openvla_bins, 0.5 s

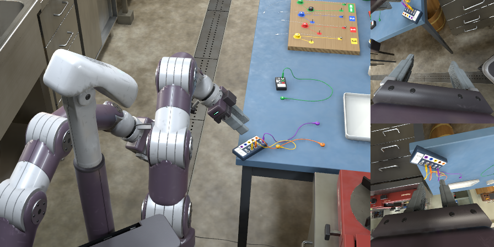R 168 3 1721, 70 59 39, 13 -65 75, 34. L -55 73 1676, 65 41 64, -33 91 -24, 82. Camera 1216, -2 -76 -65

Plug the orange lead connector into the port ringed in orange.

134 119 133 132 175 177 69 184 114 139 113 123 61 214
